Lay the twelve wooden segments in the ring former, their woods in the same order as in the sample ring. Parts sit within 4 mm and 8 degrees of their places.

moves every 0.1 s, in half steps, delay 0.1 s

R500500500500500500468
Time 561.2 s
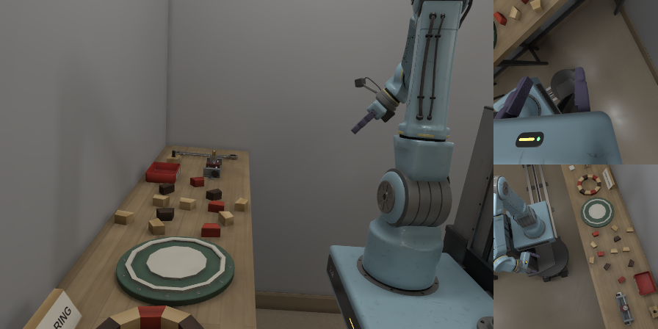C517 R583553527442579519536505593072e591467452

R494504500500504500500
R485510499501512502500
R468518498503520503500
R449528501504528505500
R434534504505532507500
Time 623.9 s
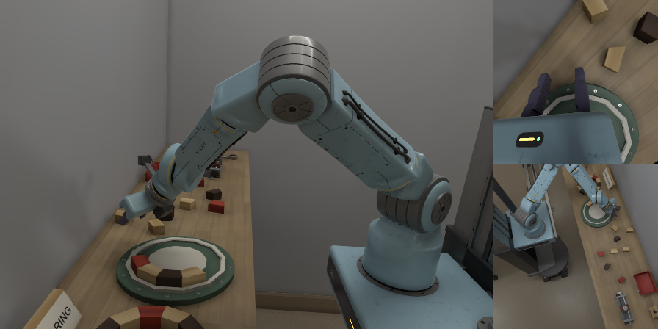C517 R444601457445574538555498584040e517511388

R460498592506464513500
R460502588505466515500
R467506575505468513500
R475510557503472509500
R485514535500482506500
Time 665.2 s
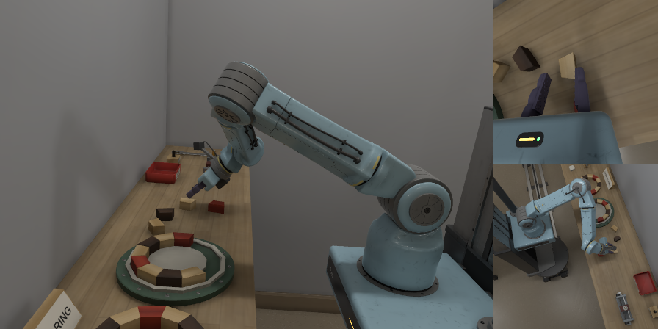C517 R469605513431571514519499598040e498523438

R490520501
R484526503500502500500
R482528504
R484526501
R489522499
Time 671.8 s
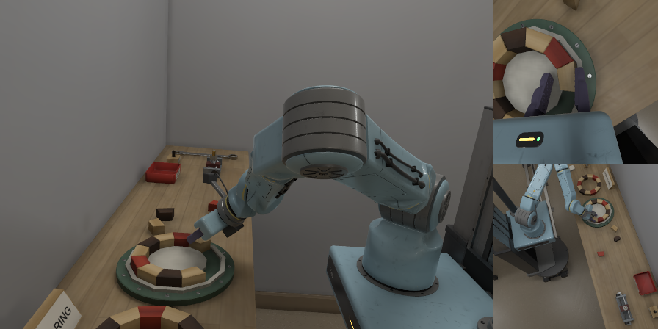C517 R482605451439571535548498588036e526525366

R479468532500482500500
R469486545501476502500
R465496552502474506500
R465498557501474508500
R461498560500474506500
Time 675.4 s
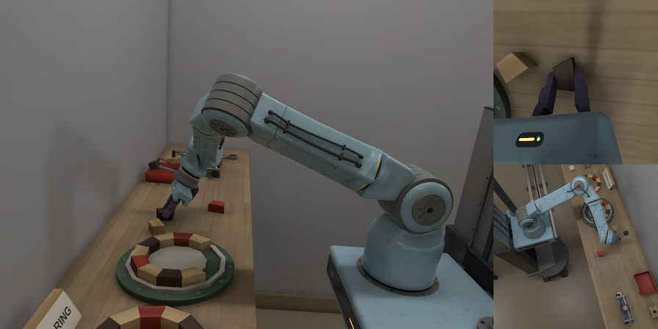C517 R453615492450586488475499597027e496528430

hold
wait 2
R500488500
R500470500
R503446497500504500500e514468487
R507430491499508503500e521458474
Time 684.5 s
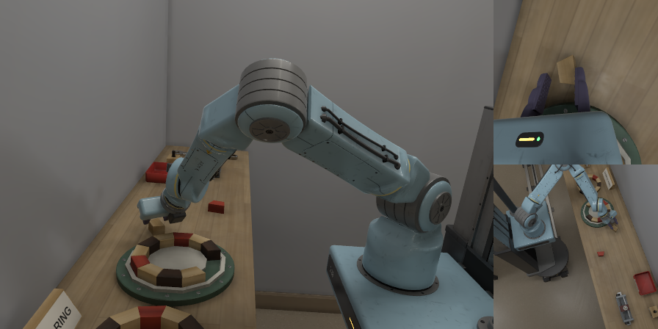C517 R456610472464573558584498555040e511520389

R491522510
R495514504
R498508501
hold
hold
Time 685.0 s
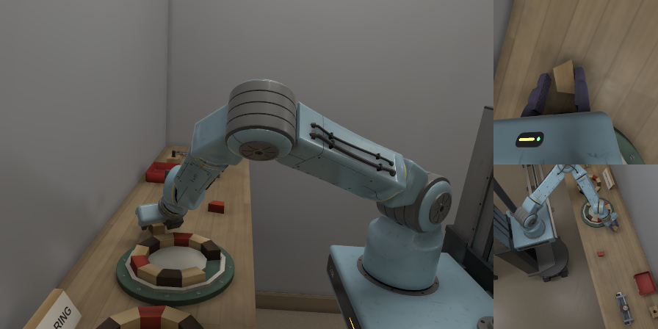C517 R455614473463573558584498555040e507527388

R500500500500500500478
hold
hold
hold
hold
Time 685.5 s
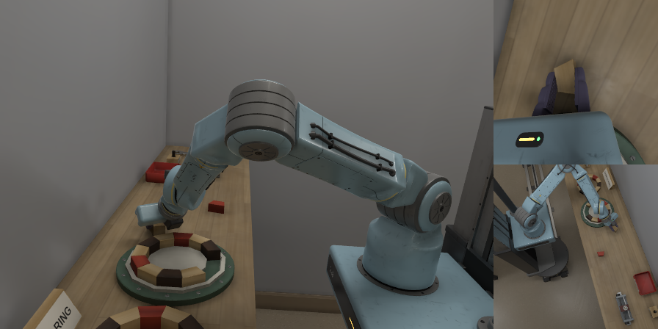C517 R455614473463573558584498555027e507527388

hold
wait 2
R500486500
R502472499
R505462496500502500500e520436533
R506458494500504500500e529406566
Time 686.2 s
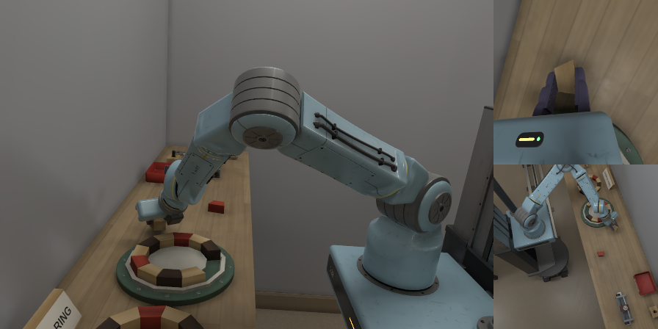C517 R455610473464573558584498555027e509523390

R508450493500504500500e538392591
R522448478503510501500
R543448453505520502500
R562464434506524504500
R572484426508526504500
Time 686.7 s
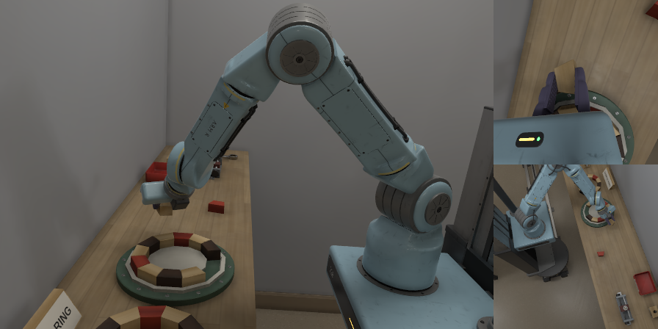C517 R462597465469571563589499545027e520499405

R573498424506528500500
R576502421502530499500
R578504420497528499500
R578506418495528498500
R571508425493528498500
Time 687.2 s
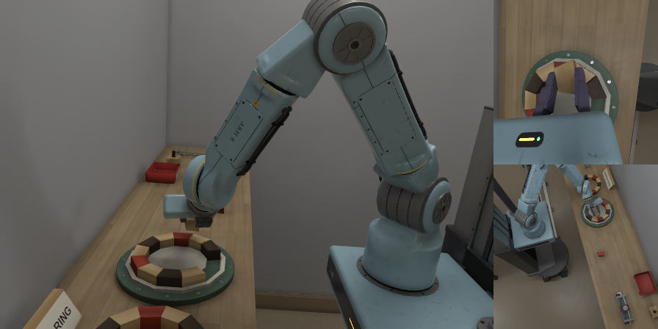C517 R483596444486569571598499521027e533493392

R559510437493526498500
R544514455493522498500
R527516474497516499500
R513516487
R504514494
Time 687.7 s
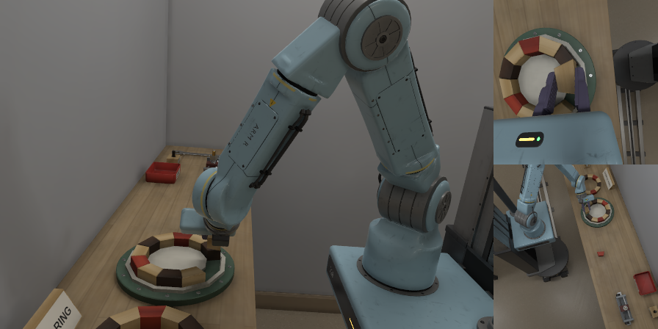C517 R495599431500572569600498502027e538492388

R500510500498502501500
hold
R500502500500500500500
hold
hold
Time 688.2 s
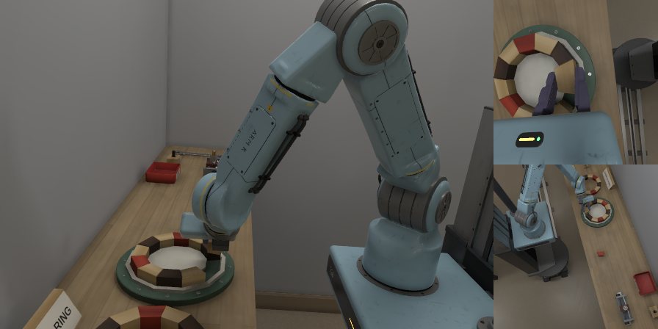C517 R496600431500573569600498501027e537493387

hold
R502508499
R502516499500498500500
R502520499
R502522499
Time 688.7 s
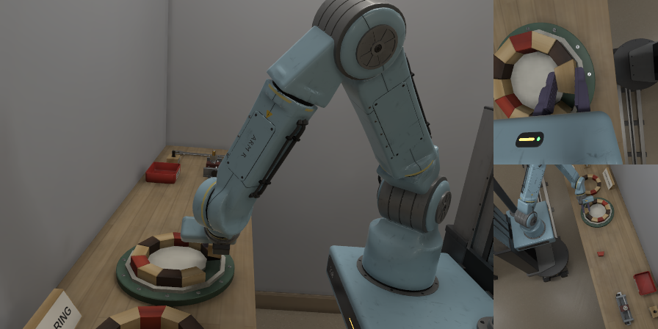C517 R496603431500572569600498502027e537494386

R500524500
R499526503
R499520503
R498516501
R500512500
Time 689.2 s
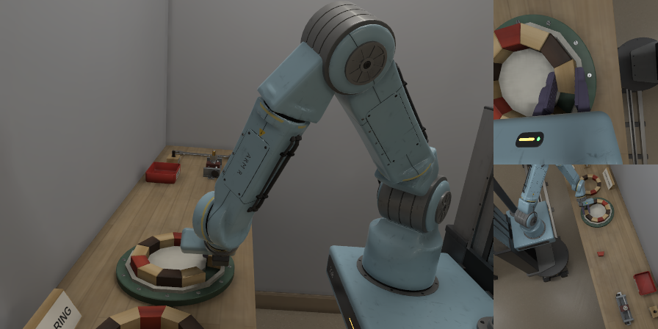C517 R496609432500572569600498502027e533499383

R500510500
R503508501
hold
hold
R500500500500500500500
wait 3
R500500500500500500510
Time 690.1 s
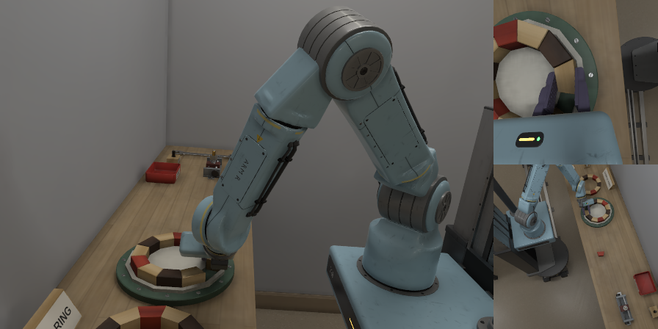C517 R496610431500572569600499502027e532501382

R500500500500500500509
hold
hold
R502496499
R504484501
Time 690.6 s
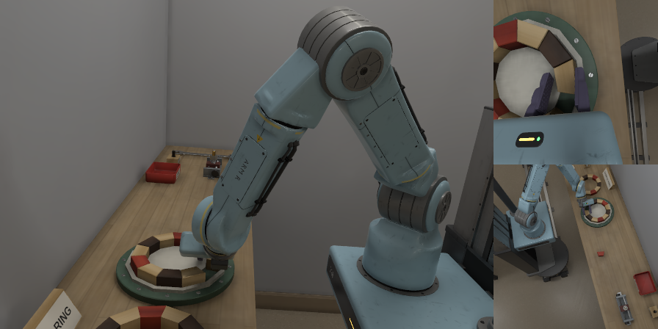C517 R496610431500572569600498502036e532501382

R505470502
R502456506499496498500
R497454516499490498504
R495470535496480501500
R496490550494474500500
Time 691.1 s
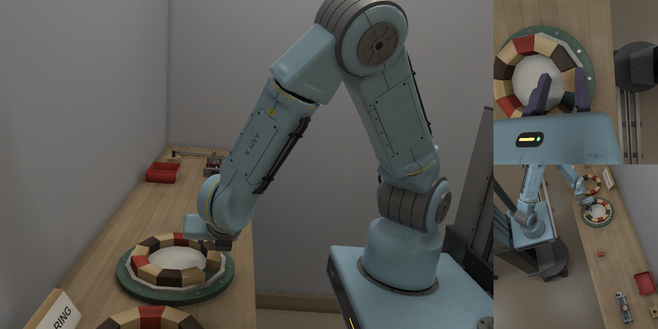C517 R496601434496573568600498508040e537493387

R496498556489472498500
R497502560486472496500
R497502560484472495500
R497502560483470493500
R497502560483472493500
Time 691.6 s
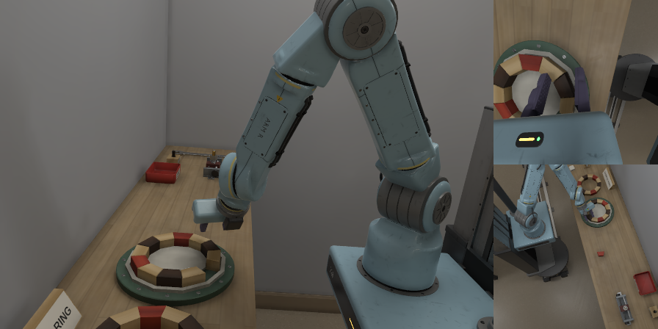C517 R495601450482581555594498534040e537488396

R501504559483472493500
R500502561485472494500e468530481
R499500558490472495500e463532492
R498498562494472496500e460528512
R498500562497470499500e458524525
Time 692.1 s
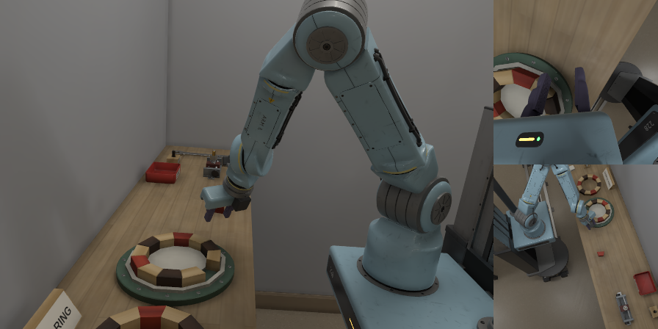C517 R494601467474589539581498558040e530492399

R496500563501470502500e455526530
R495500565506470506500e454530533
R494498563510470509500e455532535
R496498563510472511500
R496498563512472515500
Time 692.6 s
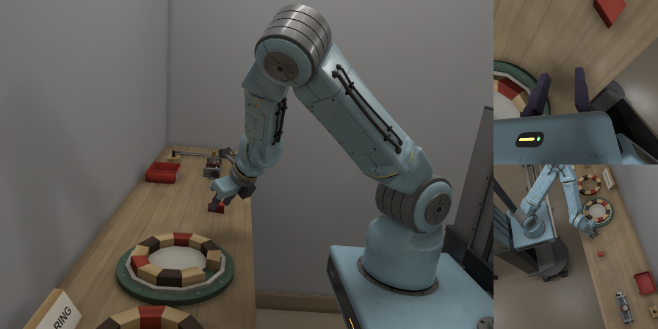C517 R493601484461586533562498579040e518500407

R494496563510470518500
R495496565511470519500
R496498563511472519500
R496500563508470518500
R497502558505470515500
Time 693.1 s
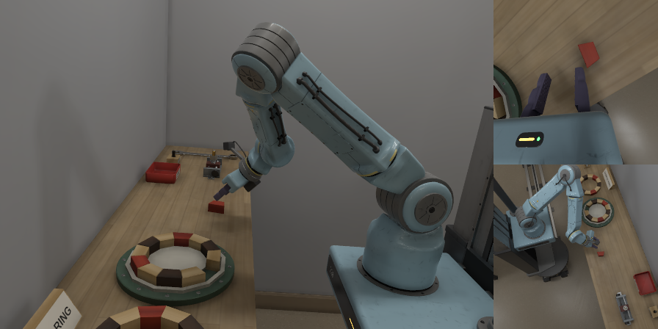C517 R492600501439574527539498592040e509506427

R497506547504472511500
R498510537503476508500
R500514523501484504500
R499516511501492502500
R499516504500496500500
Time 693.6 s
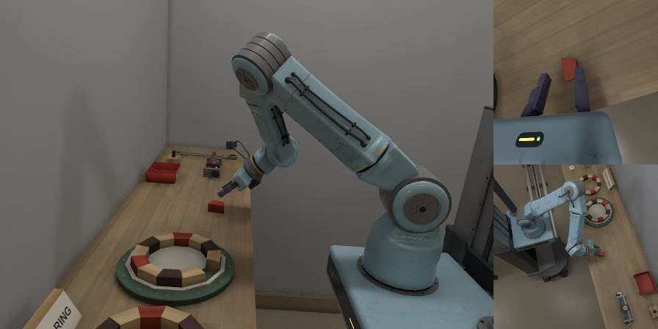C517 R491603512429569515519498598040e508509450

R501512502
hold
R499504498
hold
hold
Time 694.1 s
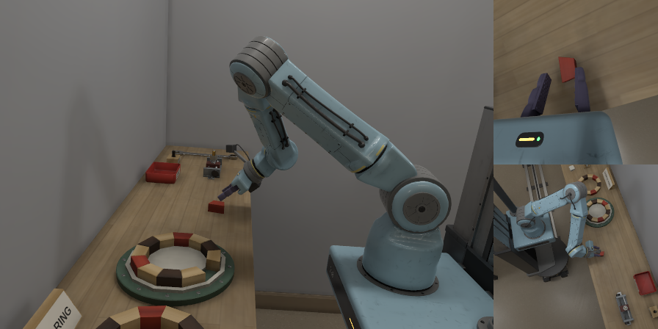C517 R491605512429569514518498598040e507511452

hold
R494508502
R488520502
R484528501
R482528502e480534498
R483526500
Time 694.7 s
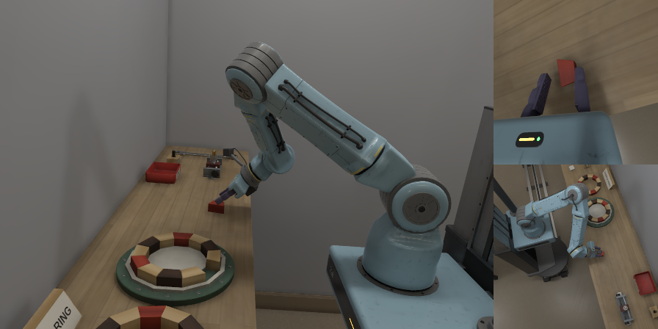C517 R489609512429569514518498598040e505515452

R487522498
R494514500
R498508501
hold
hold
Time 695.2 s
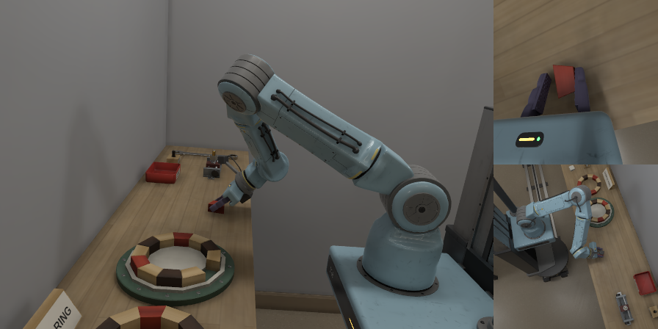C517 R486614512429569514518498598040e502520452

R500498500500500500478
hold
R500500500
hold
hold
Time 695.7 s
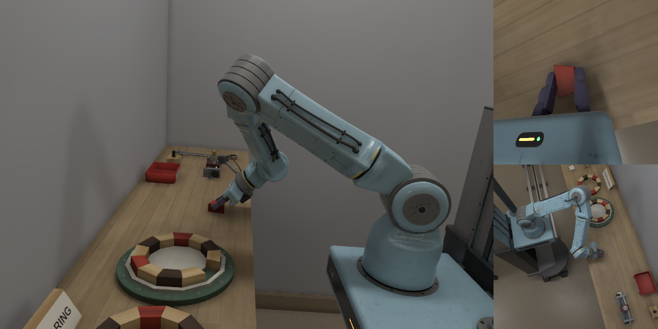C517 R486614512429569514518498598027e502520452

hold
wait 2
R500488500
R499472498
R501446491500496500500
R499430479498490501500
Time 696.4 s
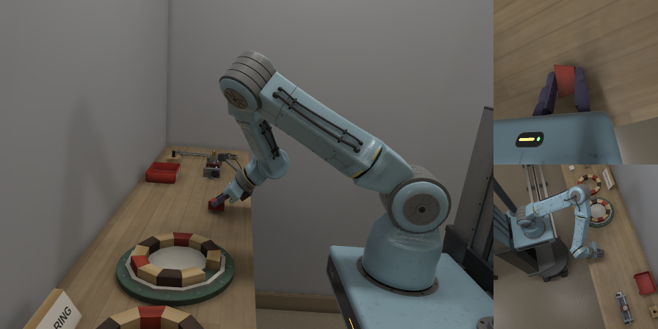C517 R486611512429569514518498598027e503518451

R499432454498480501500
R499446430500470500500
R496470415500466500500
R497488406500466500500e521470468
R496498402500464500500
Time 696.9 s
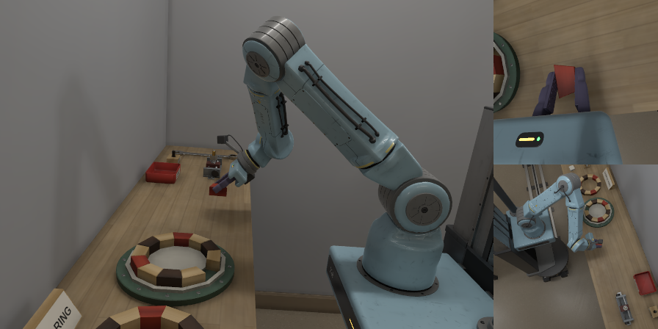C517 R486596498427569499497498600027e514501444

R496500404500464500500
R499502405497466499500
R498502401497466499500
R500500401500464500500
R499500405500464500500
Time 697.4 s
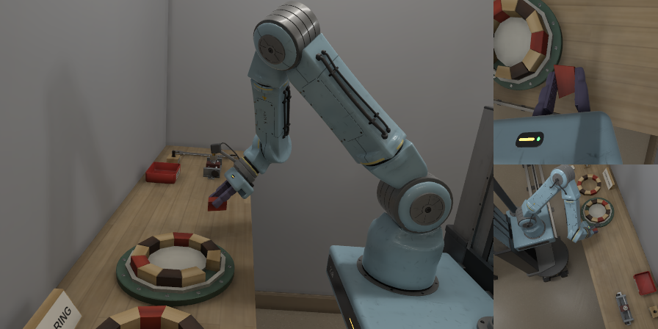C517 R485596471432569475465499594027e518495435

R499500405500464500500
R499500405500466500500e512492460
R502500406500466500500e511494458
R502500406500466500500
R502502406500466500500
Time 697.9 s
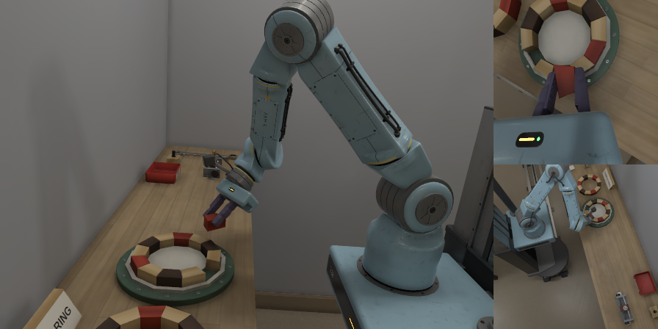C517 R485596445444569455436499577027e522492425

R500502409497466499500
R500506420499466498500
R501508436500470500500
R502512457500478500500
R501512478500488500500
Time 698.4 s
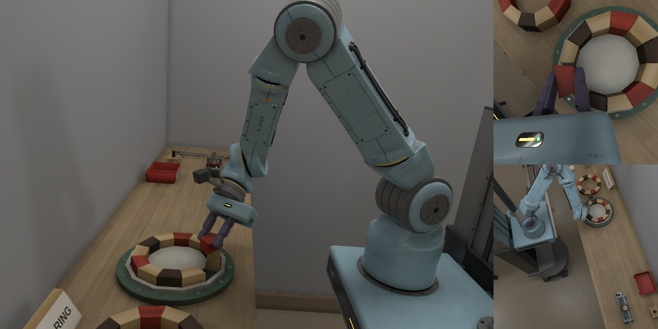C517 R486597422461569439415499553027e524491416

R499510492
R499510498
R500508500
R500504500
hold
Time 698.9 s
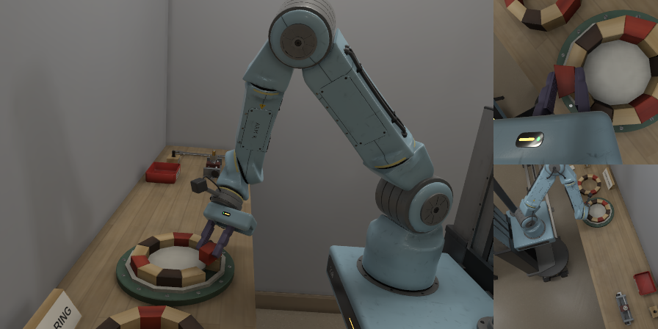C517 R486600419464569437413499549027e522493415

hold
R500508500500498500500
R500516500
R500522500
R500522500
R499524503
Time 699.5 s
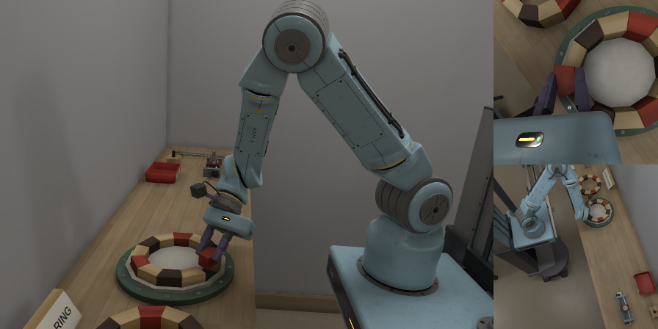C517 R486603419465569437412499548027e520496416

R495524504
R494522502
R496516501
R501512502
R500508500
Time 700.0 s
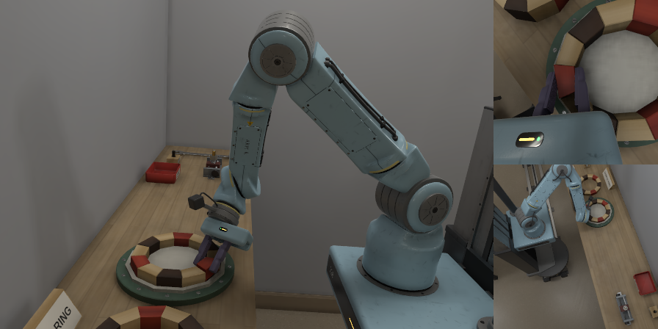C517 R485609419465569437412499548027e515501416

R500504500
hold
hold
R500502500500500500510
R500502500500500500509
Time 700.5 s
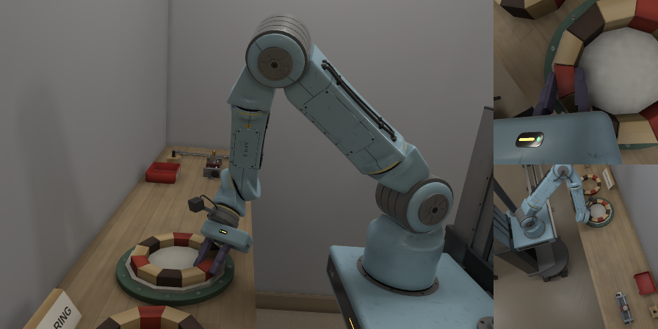C517 R485610420465569437412499548027e514502416

R500500500
hold
R498494501
R496488501
R498474501
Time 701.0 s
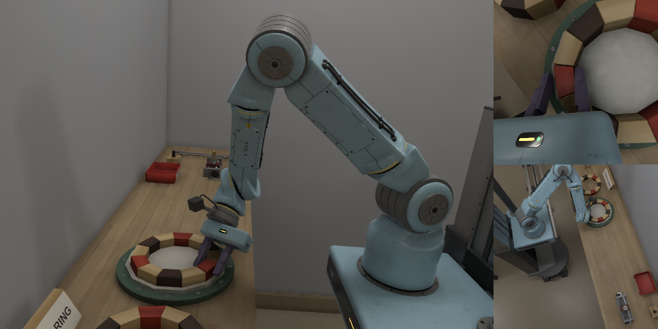C517 R484610420465569437412499548036e514502416

R502456499e533466493
R506442500500500500536
R513434502
R522432503
R530430502
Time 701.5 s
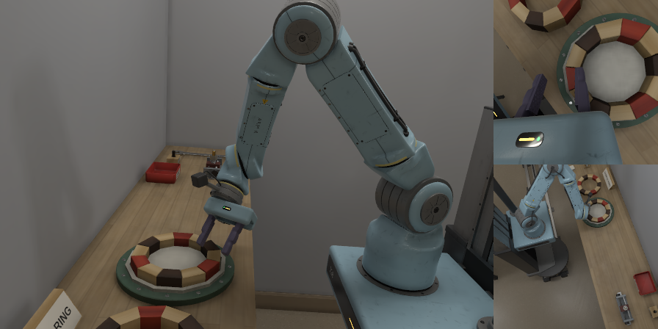C517 R486596420465569437412499548053e524491416

R532434500
R530440500
R522452503
R516466503
R508482499
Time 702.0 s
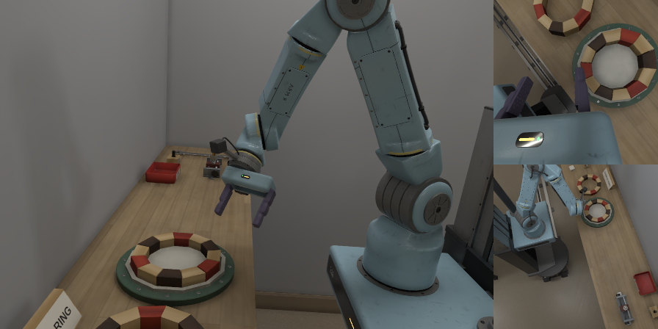C517 R494579421464569437412499548072e544478420

hold
R500500500
hold
hold
hold
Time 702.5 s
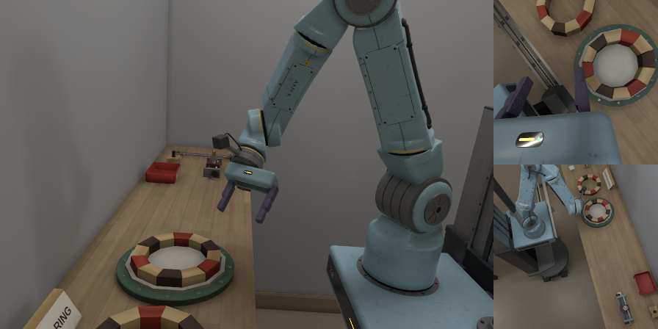C517 R494578420465569437412499548072e547476420

hold
hold
hold
hold
hold
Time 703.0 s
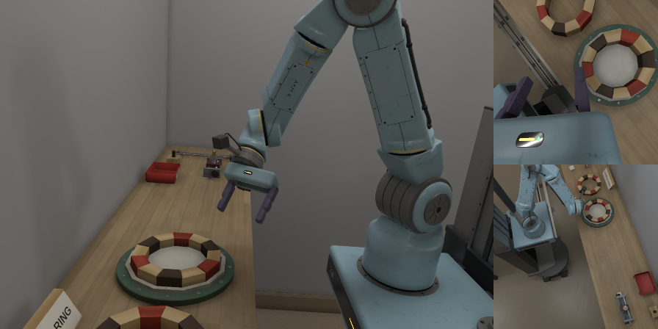C517 R494578420465569437412499548072e547476420

done
